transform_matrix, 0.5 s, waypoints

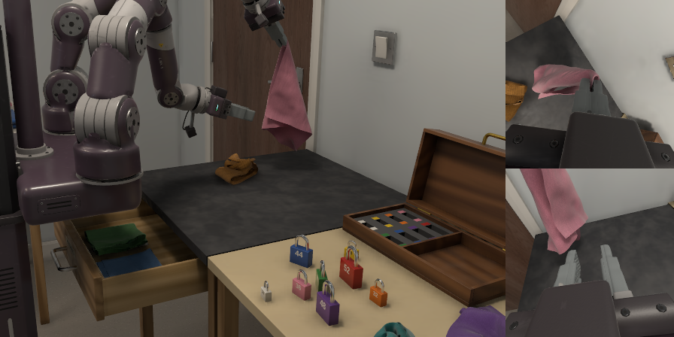R 493 60 1021, 95 -6 -32, -6 -100 0, 29. L 614 96 1207, 64 16 -75, 62 -68 39, 3. Base. Camera -203 -1276 1363, 45 84 -31, 88 -47 2
right matrix: 0.320 -0.060 0.945 0.493 -0.020 -0.998 -0.056 0.060 0.947 -0.001 -0.321 1.021; gripper: 0.029
left matrix: 0.450 0.620 0.643 0.614 0.716 -0.681 0.156 0.096 0.534 0.390 -0.750 1.207; gripper: 0.003
base: 0.000 0.000 0.000

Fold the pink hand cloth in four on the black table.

left matrix: 0.450 0.618 0.644 0.614 0.715 -0.682 0.154 0.096 0.535 0.392 -0.749 1.207; gripper: 0.005
